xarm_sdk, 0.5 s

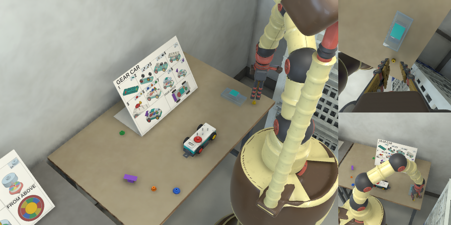R 352 -372 72, 0 1 -100, 50 -87 -1, 32. Base. Camera -193 903 1446, 43 -50 -75, -76 -64 -1
arm.set_servo_cartesian([352.5, -372.3, 72.2, -179.5, -0.3, 30.1])
arm.set_gripper_position(209)
base.move(0.0, 0.0, 0.0)

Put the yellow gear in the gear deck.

arm.set_servo_cartesian([348.6, -371.4, 50.7, -179.5, -0.3, 30.1])
